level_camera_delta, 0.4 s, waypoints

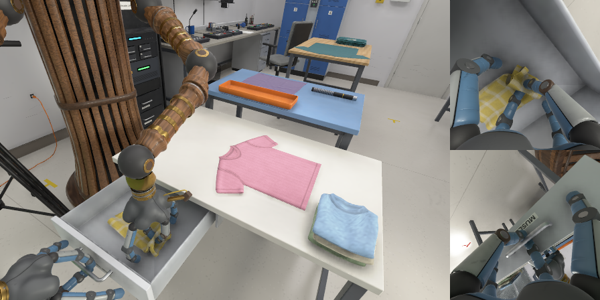R -317 606 314, 41 63 66, 33 -78 54, 0, tips 0 -8 178, 115 0 177, -2 5 175, -116 0 177. L -173 627 423, 6 100 -4, 86 -7 -50, 0, tips 0 8 179, 76 0 179, -1 -11 178, -75 0 179. Base. Camera 1231, 4 57 82, 100 -6 0

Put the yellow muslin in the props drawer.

R500499500500500500501t500523483i500500499m502471477r500500500 L499501501503500506500t500474481i500500500m501536473r499500500 B500500500
